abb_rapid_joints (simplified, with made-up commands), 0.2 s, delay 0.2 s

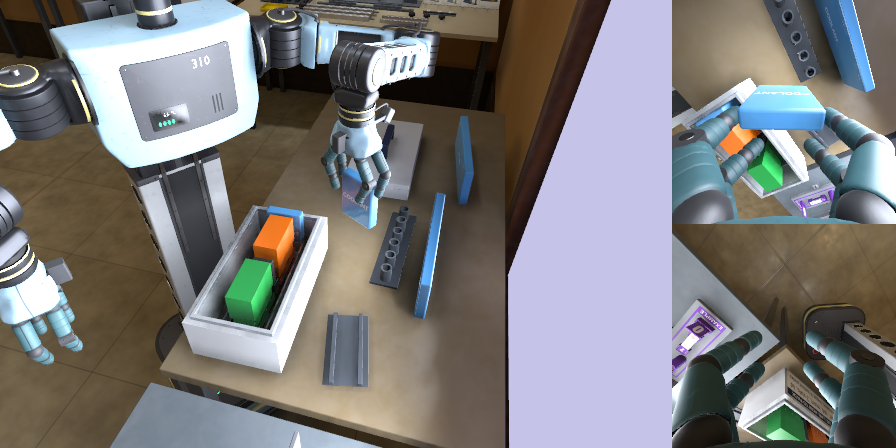R joints 81 88 -78 127 91 -93 -137, 363 -339 190, 0 0 -100, -100 6 0, 41, tips 19 -29 131, 19 29 131, -19 29 131, -19 -29 131. L joints 82 52 -69 121 -87 106 76, 394 176 240, 0 1 -100, 99 13 0, 72, tips 18 42 131, 19 -46 131, -19 -29 130, -19 29 130. Torso joints 709. Base. Camera 901 -250 735, -60 45 -66, 60 80 0
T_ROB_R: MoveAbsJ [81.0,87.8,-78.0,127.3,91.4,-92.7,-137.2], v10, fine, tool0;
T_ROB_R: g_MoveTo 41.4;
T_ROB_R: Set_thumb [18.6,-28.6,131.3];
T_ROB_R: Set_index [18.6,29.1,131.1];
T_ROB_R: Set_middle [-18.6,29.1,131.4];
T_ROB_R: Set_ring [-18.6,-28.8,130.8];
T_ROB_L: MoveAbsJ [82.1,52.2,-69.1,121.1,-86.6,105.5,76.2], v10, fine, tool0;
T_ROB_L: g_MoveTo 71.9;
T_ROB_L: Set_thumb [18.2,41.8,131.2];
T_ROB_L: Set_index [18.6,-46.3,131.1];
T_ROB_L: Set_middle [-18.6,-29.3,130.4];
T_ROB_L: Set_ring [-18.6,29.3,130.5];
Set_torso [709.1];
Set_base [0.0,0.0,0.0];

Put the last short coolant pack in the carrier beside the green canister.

T_ROB_R: MoveAbsJ [80.9,88.0,-78.1,127.4,91.4,-92.5,-137.3], v10, fine, tool0;
T_ROB_R: Set_index [18.6,29.1,131.2];
T_ROB_R: Set_middle [-18.6,29.0,131.4];
T_ROB_R: Set_ring [-18.6,-28.7,130.9];
T_ROB_L: MoveAbsJ [89.1,28.2,-78.1,107.7,-87.3,101.6,102.9], v500, fine, tool0;
T_ROB_L: g_MoveTo 57.1;
T_ROB_L: Set_thumb [18.9,34.0,131.2];
T_ROB_L: Set_index [18.6,-33.3,131.1];
T_ROB_L: Set_middle [-18.6,-33.3,131.0];
T_ROB_L: Set_ring [-18.6,33.5,131.0];
Set_base [0.0,-0.1,0.0];
